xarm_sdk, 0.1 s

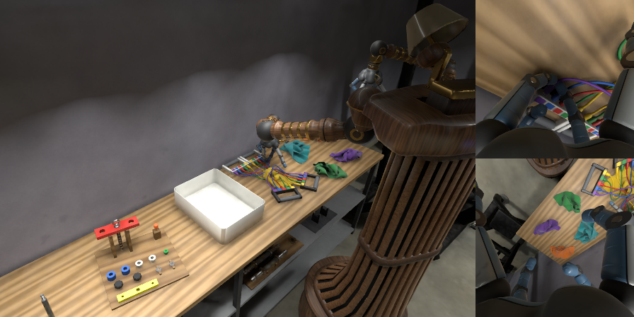R 517 -107 504, 0 0 -100, 89 46 0, 163, tips 0 -148 155, 80 0 179, 0 35 132, -80 0 179. L 748 339 19, -3 5 -100, -88 -47 0, 163, tips 0 148 155, 11 5 179, 0 -34 132, -10 5 178. Base. Camera -903 1094 1170, 80 -26 -54, -28 -96 5
right.set_servo_cartesian([517.3, -107.3, 504.4, -180.0, 0.2, 117.7])
right.set_gripper_position(709)
right.move_thumb(0.0, -148.0, 154.8)
right.move_index(80.2, 0.1, 178.5)
right.move_middle(0.2, 34.5, 131.9)
right.move_ring(-79.6, 0.2, 178.9)
left.set_servo_cartesian([748.0, 339.0, 18.8, 179.9, 3.4, -62.2])
left.set_gripper_position(709)
left.move_thumb(0.0, 148.3, 155.0)
left.move_index(11.1, 5.1, 178.6)
left.move_middle(0.1, -34.2, 132.2)
left.move_ring(-10.5, 4.9, 178.0)
base.move(0.0, 0.0, 0.0)

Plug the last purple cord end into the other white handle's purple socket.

right.set_servo_cartesian([518.0, -107.0, 504.1, -179.9, 0.2, 117.7])
right.set_gripper_position(708)
right.move_index(80.0, -0.3, 178.7)
right.move_middle(0.2, 34.7, 132.1)
right.move_ring(-79.7, 0.3, 179.3)
left.set_servo_cartesian([757.3, 345.2, 19.0, 180.5, 3.4, -62.1])
left.set_gripper_position(710)
left.move_thumb(0.0, 148.4, 154.9)
left.move_index(-4.0, -2.2, 169.7)
left.move_middle(0.1, -33.7, 132.7)
left.move_ring(5.8, -2.8, 168.1)
base.move(-0.1, 0.0, 0.0)
